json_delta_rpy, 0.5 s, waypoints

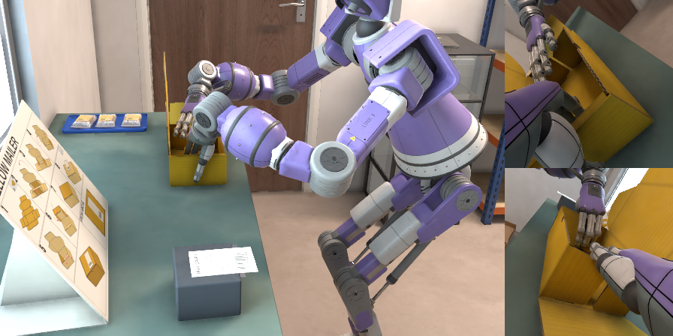R 541 -115 837, 1 34 -94, 35 88 32, 28, tips 51 105 74, 26 143 97, 4 153 102, -17 147 96. L 558 120 851, 26 4 -97, 0 100 4, 42, tips 15 -20 124, 21 -79 125, 4 -75 125, -13 -72 121. Base. Camera 613 1393 1480, -14 -89 -44, -99 14 2

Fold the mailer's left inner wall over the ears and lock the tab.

{"right": {"position": {"x": -0.6, "y": -0.6, "z": -7.5}, "rotation": {"roll": -0.8, "pitch": 0.8, "yaw": 0.0}, "grip": 0.31, "thumb": {"thumb_x": -0.2, "thumb_y": -0.9, "thumb_z": 1.6}, "index": {"index_x": 0.2, "index_y": -0.6, "index_z": 0.4}, "middle": {"middle_x": 0.0, "middle_y": 0.1, "middle_z": -0.1}, "ring": {"ring_x": -1.0, "ring_y": -3.5, "ring_z": 4.0}}, "left": {"position": {"x": -2.5, "y": -0.2, "z": -11.0}, "rotation": {"roll": -2.5, "pitch": 5.6, "yaw": -1.0}, "grip": 0.39, "thumb": {"thumb_x": 0.0, "thumb_y": -1.9, "thumb_z": 0.8}, "index": {"index_x": 0.4, "index_y": 4.4, "index_z": 0.5}, "middle": {"middle_x": 0.1, "middle_y": 0.1, "middle_z": 0.1}, "ring": {"ring_x": 0.0, "ring_y": -0.4, "ring_z": 0.1}}, "base": {"forward": 0.0, "left": 0.1, "turn_left": 0.0}}
